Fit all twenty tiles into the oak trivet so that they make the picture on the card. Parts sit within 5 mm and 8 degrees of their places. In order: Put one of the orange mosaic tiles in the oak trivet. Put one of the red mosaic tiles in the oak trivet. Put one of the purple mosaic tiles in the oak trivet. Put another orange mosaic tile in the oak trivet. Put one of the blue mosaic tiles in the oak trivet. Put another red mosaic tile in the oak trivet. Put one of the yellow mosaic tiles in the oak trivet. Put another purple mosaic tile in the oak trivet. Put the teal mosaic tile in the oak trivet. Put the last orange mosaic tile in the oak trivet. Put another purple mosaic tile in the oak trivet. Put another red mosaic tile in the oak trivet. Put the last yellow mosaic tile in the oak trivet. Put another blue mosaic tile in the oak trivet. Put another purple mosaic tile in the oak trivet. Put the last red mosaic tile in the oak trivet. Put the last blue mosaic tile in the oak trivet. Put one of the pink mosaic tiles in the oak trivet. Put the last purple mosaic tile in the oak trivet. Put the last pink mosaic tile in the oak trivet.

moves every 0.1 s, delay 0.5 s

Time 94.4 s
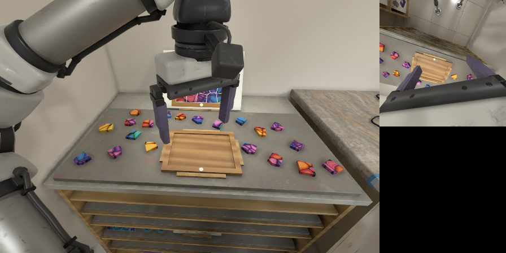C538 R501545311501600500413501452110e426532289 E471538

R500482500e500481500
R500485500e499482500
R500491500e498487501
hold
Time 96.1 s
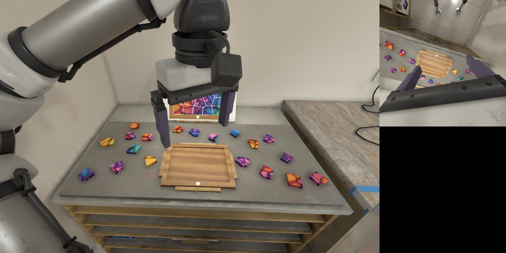C537 R501547311501600500413501452110e425532289 E471537

B526512428
B524511432
B522511438
B519509446
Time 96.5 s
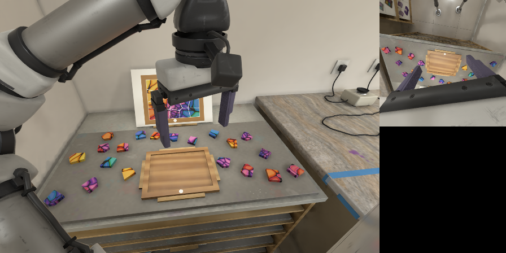C537 R501547311500600500413501452110e426532292 E471538

B515508456
B511505469
B506503482
hold
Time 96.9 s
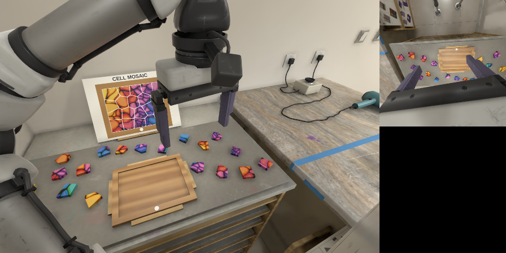C538 R501547311500600500413500452110e425532289 E471538

hold
hold
hold
hold
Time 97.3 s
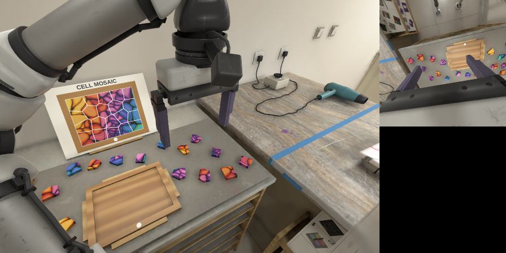C538 R501547311500600500413500452110e425532289 E471538

E506503
E527512
E558527
E589541
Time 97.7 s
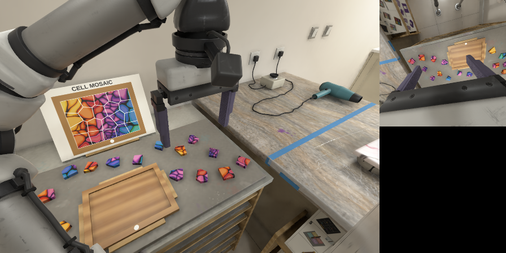C537 R501547311500600500413501452110e425532289 E471538

E605549
E602547
E578536
hold
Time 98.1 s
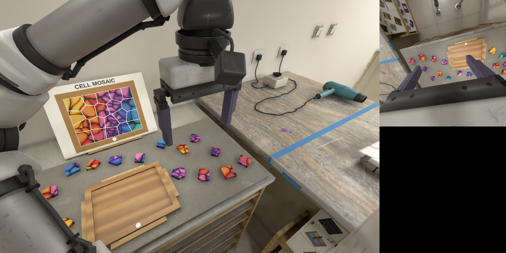C538 R504546311501600500411501454110e427532291 E473538

hold
hold
hold
hold
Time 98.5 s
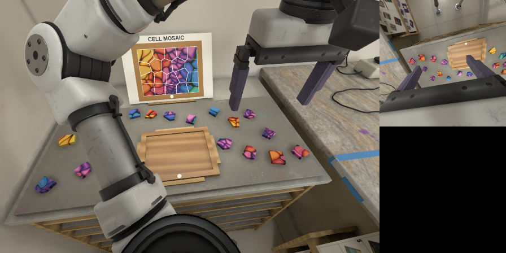C549 R535543305501600500400501493110e457528317 E496549

hold
hold
R504507502500500500460
R510515504500501500460
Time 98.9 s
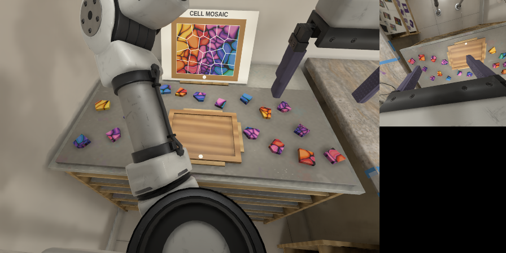C553 R546542300501600500400501508110e470527323 E505553

R517526506500502500460
R523536508500503500500
R527543510500503500460
R529546511500503500467
R530548511500504499500
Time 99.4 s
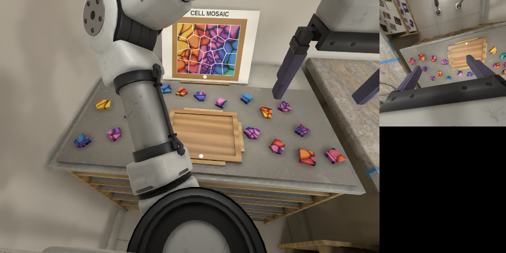C553 R547544300501600500400501508110e471528324 E505553

R531549510500504499500e519518512
R531548511500503500500
R531548511500503500500
R531548511500503499500
